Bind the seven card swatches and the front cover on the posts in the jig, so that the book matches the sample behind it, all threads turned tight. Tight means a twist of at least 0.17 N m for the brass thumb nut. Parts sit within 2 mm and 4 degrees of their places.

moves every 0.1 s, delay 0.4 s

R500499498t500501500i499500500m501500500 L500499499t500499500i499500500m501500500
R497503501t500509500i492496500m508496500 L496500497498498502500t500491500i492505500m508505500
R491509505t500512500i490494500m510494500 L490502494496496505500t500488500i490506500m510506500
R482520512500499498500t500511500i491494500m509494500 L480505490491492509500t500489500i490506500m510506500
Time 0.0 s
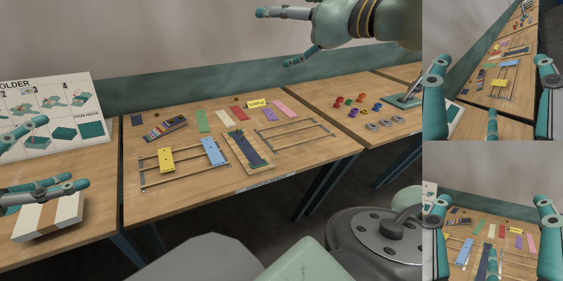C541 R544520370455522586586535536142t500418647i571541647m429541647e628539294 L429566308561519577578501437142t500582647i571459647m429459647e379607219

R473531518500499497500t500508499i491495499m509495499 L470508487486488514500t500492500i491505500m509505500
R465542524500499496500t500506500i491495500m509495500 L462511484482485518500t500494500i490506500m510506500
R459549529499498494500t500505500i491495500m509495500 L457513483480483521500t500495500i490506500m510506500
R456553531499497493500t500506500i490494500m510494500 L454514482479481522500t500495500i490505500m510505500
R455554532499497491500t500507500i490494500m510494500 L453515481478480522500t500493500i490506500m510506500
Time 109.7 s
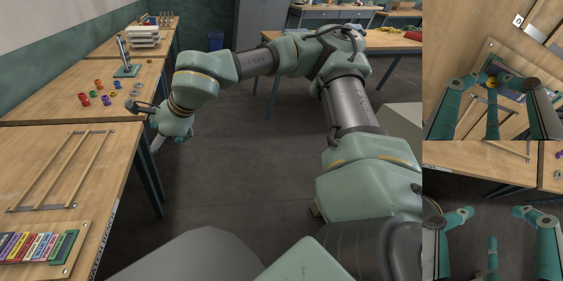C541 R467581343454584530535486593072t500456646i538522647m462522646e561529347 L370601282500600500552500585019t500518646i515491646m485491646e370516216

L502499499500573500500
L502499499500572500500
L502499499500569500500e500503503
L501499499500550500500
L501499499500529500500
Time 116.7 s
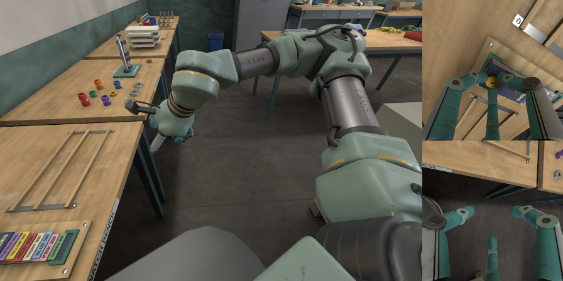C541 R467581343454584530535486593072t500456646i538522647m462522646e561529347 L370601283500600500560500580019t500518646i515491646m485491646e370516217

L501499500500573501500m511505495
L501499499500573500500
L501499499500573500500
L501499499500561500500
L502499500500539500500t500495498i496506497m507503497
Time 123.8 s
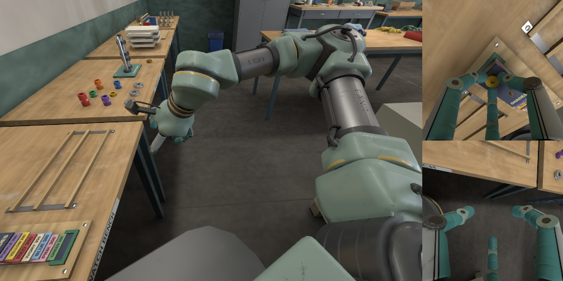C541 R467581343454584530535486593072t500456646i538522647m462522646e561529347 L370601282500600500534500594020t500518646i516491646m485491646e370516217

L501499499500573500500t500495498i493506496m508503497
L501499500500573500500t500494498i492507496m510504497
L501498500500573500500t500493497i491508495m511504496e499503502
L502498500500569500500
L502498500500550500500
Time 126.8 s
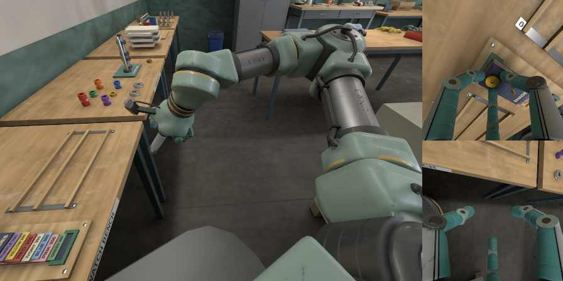C541 R467581343454584530535486593072t500456646i538522647m462522646e561529347 L370601283500600500527500596031t500523646i520488647m480489647e370516217

L501499499500430500500
L501499499500430500500e500501502
L501498499500429500500
L501498499500429500500
L501498499500429500500e500501503
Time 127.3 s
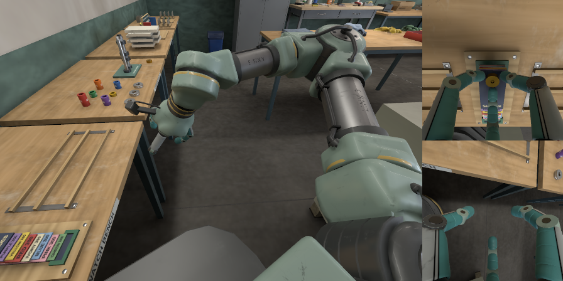C541 R467581343454584530535486593072t500456646i538522647m462522646e561529347 L370601282500600500429500570031t500524646i520488647m480489647e370516217

L501499500500430501500
L501499500500430501500
L501499499500430500500e500501503
L501498499501430500500
L501498499501430500500
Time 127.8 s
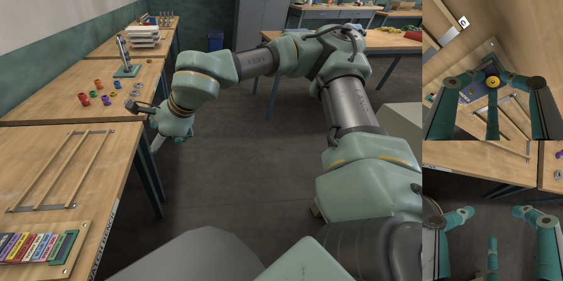C541 R467581343454584530535486593072t500456646i538522647m462522646e561529347 L370601282500600500402500480031t500524646i520488647m480489647e371515217

L501499499501430500500e500501503
L501499500500432500500t500497501i496503500m504502500
L500500500500445500500t500489501i495503500m505502500
L500500499500462500500t500490500i495503500m505503500
L500500499i495503500m505503500
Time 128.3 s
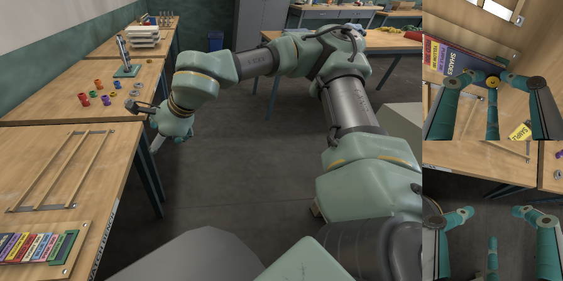C541 R467581343454584530535486593072t500456646i538522647m462522646e561529347 L370601282500600500461500408031t500524646i520488647m480489647e371515217

L501501500500497500500t500497498i497502499m501501499
L501501500500522500500t500492496i492504496m507505496
L501501500500546500500t500487494i486507492m513508492
L501501499500563500500t500483492i483510490m518509490
L501500500500570500500t500484493i485511491
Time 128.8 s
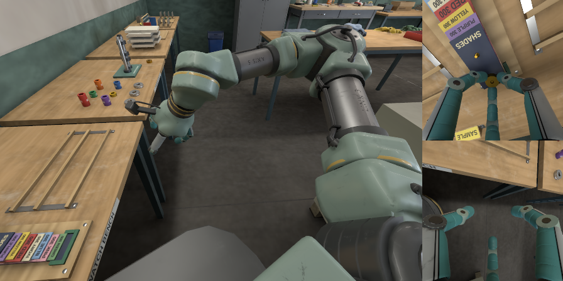C541 R467581343454584530535486593072t500456646i538522647m462522646e561529347 L370601283500600500511500401020t500517648i516491648m484490648e371514218

L501500500500573500500e498505501
L501500500500574500500m518507491
L501500500500574500500
L502500500500574500500
L502500500500575500500
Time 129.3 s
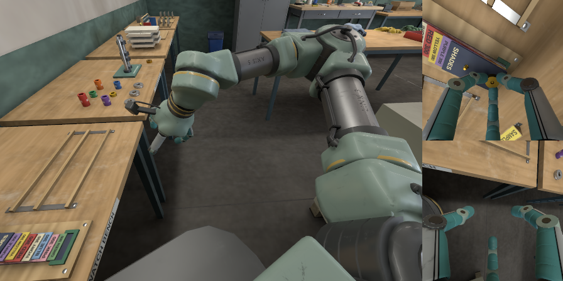C541 R467581343454584530535486593072t500456646i538522647m462522646e561529347 L370601283500600500440499420018t500516647i514490646m484492646e371514218

L502500500500575500500e498505501
L502500499500575500500i485512491m518506491
L502500499500574500500
L502500499500574500500
L502500500500575500500e498504502
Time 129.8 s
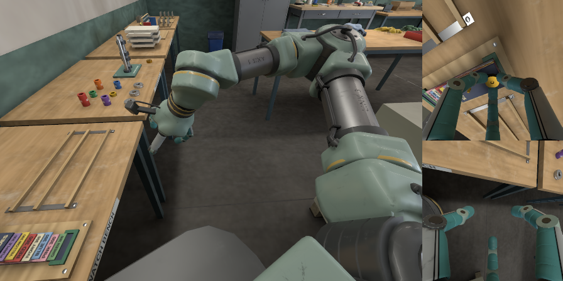C541 R467581343454584530535486593072t500456646i538522647m462522646e561529347 L370601283499600500400499509018t500516647i515491646m484492646e371515217

L504500501499576499500i486509491m519509490
L507501502499577499500
L506501501499576500500m521511490
L505501499499575500500i487502495m517513491e498505501
L505501498500575499500i486501494m516515491
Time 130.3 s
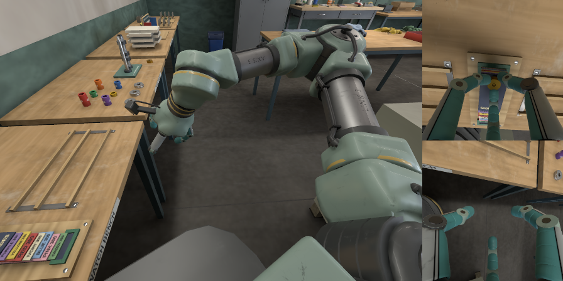C541 R467581343454584530535486593072t500456646i538522647m462522646e562529347 L369601283499600500453499588016t500515647i509497643m479491647e371516217

L505501498499575499500
L504501498499575499500
L504501498499575500500t501487493i486503493
L504501497499574500500e499503502
L503501496499574500500i487505493m520513489e498505501
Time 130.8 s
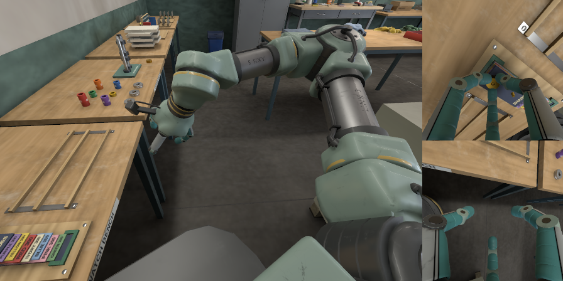C541 R467581343454584530535486593072t500456646i538522647m462522646e562529347 L369601283499600501551500586016t500514647i511496643m481489648e371516216

L502502496499574499500e498506502
L501502496499574499500t501488494i489506494m523511488e498505502
L500502496499575500500e499504503
L499502496499571500500t501487494i490505495m524509488e499503503
L499502497499552500500e499503503
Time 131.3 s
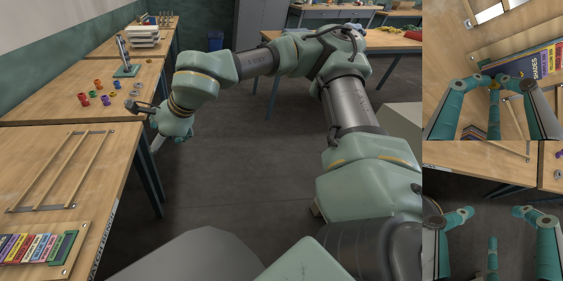C541 R467581343454584529535487593072t500456646i538522647m462522646e561528347 L370601283499600501600501503016t500514647i508494643m477493648e370516216

L498501497499530500500
hold
Lt501487493i490507494m525507488
hold
hold
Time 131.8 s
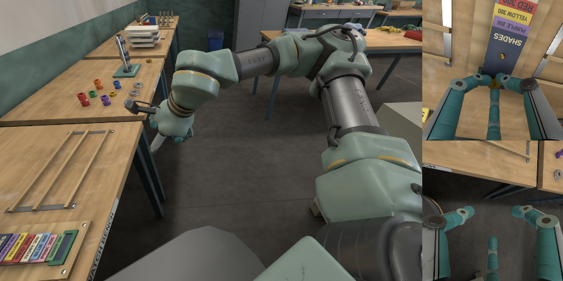C541 R467581343454584529535487593072t500456646i538522647m462522646e561528347 L371601283500600500570500429016t500515647i508494643m477493648e370516216

L497501497500500500500t500494497i495504497m513504495
L497501497500497500500t500500501i499500500m500501500
L497501497500493501500t500502500i501499500m499499500
L497500497500487501500t500502500i503498500m498498500
L498500497500472500500t500503499i503498500m497498499
L498499497500456500500t500506499i506496501m498497499
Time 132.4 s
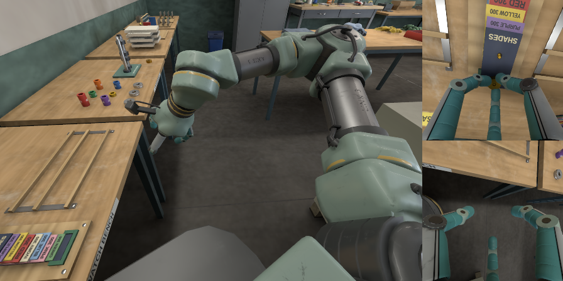C541 R467581343454584529535487593072t500456646i538522647m462522646e561529347 L371601283500600500568500427017t500515647i508494643m476494648e370516216

L499499498500443500500t500506499i508495502m503497499e500501502
L500499499500437500500i510495503m505497499
L501499499500435500500t500501500i506497503
L501498499500434500500i502500502m503499500
L501498499500434500500t500499500e500501503
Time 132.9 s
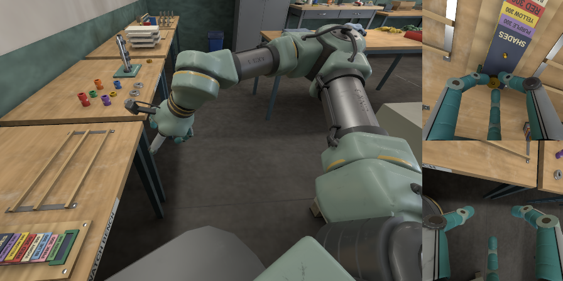C541 R467581343454584529535486593072t500456646i538522647m462522646e561529347 L370601283500600500589500455028t500522647i514491644m474491647e370516216

L501498499500434500500
L501499499500434500500m501500500
L501499499500434500500e500501503
L501499500501434500500
L501499500501437500500t500496500i496502500m504502500
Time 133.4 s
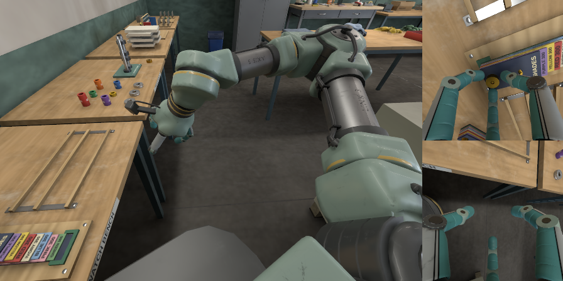C541 R467581343454584530535486593072t500456646i538522647m462522646e561528347 L370601282500600500594500534032t500524647i521488647m479488647e371515217

L501500499500449500500t500489500i495503500m509505500e499503503
L501500499500464500500i495503500m505503500
L501501499t500495500i499500500m505503500
L501501499500497501500t500497498i493503497m505505497
L501501499500522501500t500491495i483507492m514510492
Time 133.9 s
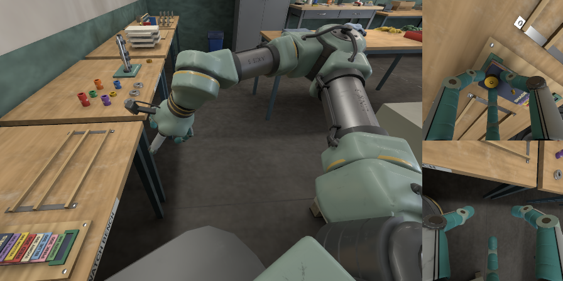C541 R467581343454584530535486593072t500456646i538522647m462522646e561528347 L370601283500600500523500597027t500521647i519489647m481489647e371516217

L500501499500545500500t500484491i475512485m521515486
L500501499500562500500t500482490i474513484m523514485
L501500499500569500500m524512485e499504503
L502500499500572500500i480515486m525509485
L502500499500573500500t500483491i482517487m527507485
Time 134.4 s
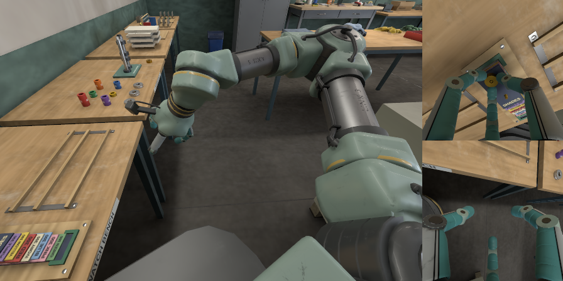C541 R467581343454584530535486593072t500456646i538522647m462522646e561529347 L370601283500600500507500600020t500516647i519491647m485491647e370516217

L501500498500573501500i484519487m528505485
L500500499500573501500e499503503
L500499500500572501500i486524487m527499487
L500499500500572500500i488527487m527497488
L499499500500572500500i490530486m528493488
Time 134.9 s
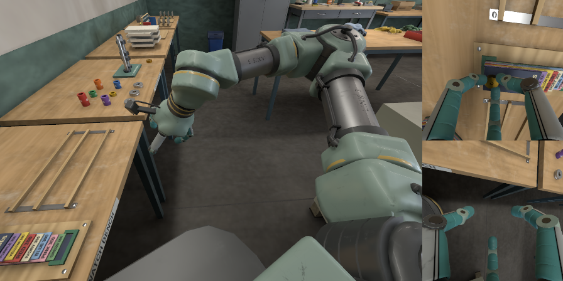C541 R467581343454584529535486593072t500456646i538522647m462522646e561528347 L370601282500600500588500548017t500514646i512486646m483498645e370516216

L499499500500569501500t499484491i492533486m527490489e499503503
L500500501500551501500t499486492m522486492
L500500502500530501500i488524488m517498491
hold
Lt500485492i492524491m516497493
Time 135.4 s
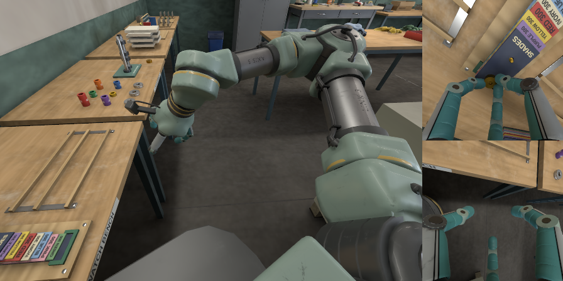C541 R467581343454584530535486593072t500456646i538522647m462522646e561529347 L370601282500600500589500453014t500513645i506480644m489506642e370516217

Li494523492
hold
L500501501500499500500t500487493i494518493m512499494
L501501501500497500500t500498498i503512499m502493500
L501501501500496500500t500511501i516504504m488486505
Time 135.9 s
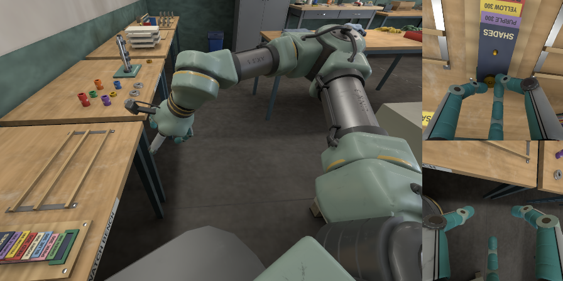C541 R467581343454584530535486593072t500456646i538522647m462522646e561529347 L370601282499600500567500426014t500514645i499481641m491508640e370516217

L500500501501495500500t500515501i523500505m482482506
L501499501501495500500t500515502i527499507m480479508
L501498500500495500500t500508501i525498505m483481505
L503492500500496500500i511503502m496489502
L504484501501497500500m503496500
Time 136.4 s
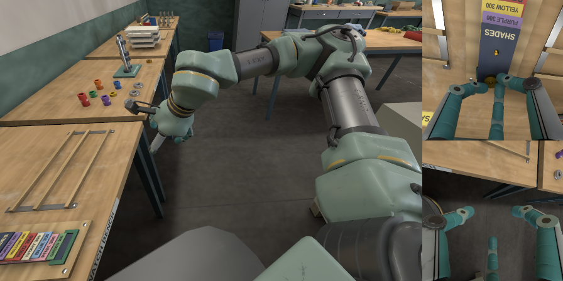C541 R467581343454584530535486593072t500456646i538522647m462522646e561529347 L370601282499600500569500428022t500523646i506483642m483502642e370516217

L514475506505499500500t500504500i502501500m502498499
L529471515511501501500t500503500m500500499
L544470523517502502500i500499500
L554471529521503503500e504491496
L559471532523504503500e504492500
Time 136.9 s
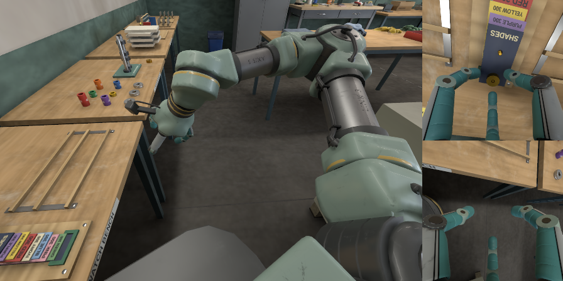C541 R467581343454584530535486593072t500456646i538522647m462522646e561528347 L371598283500600501572501431047t500531647i528485647m473484647e371515216

L561471533524504503500e506491506
L561474533524504503500e508490513
L561479532523503503500e509490520
L555486528521503502500
L544494522517502502500
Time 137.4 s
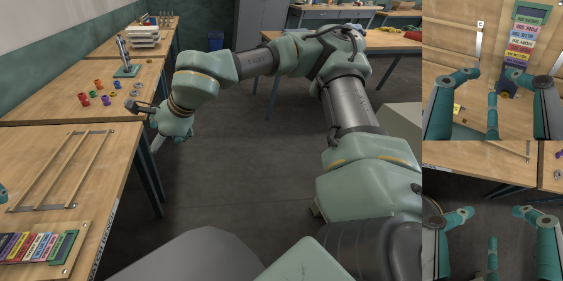C541 R467581343454584530535486593072t500456646i538522647m462522646e561529347 L391586295496596528569523431050t500533647i529484647m472483646e373510214

L530499515512501501500
hold
L507500503
hold
hold
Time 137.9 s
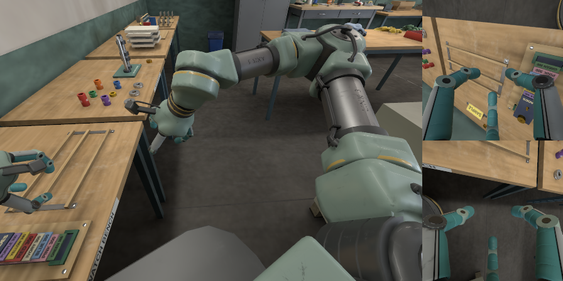C541 R467581343454584529535487593072t500456646i538522647m462522646e561529347 L410581306493586551565543437050t500533647i529484647m472483646e376507220

hold
hold
B501499504
B502496512
B504493522
B506491531
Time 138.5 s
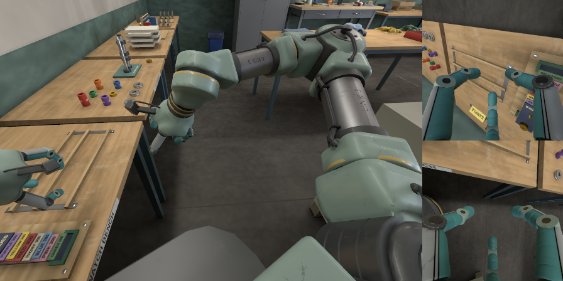C541 R467581343454584529535486593072t500456646i538522647m462522646e561529347 L412581308494584555565545439050t500533647i529484647m472483646e377507223

B508489540
B510486547
B511484554
B512483561
B514481567
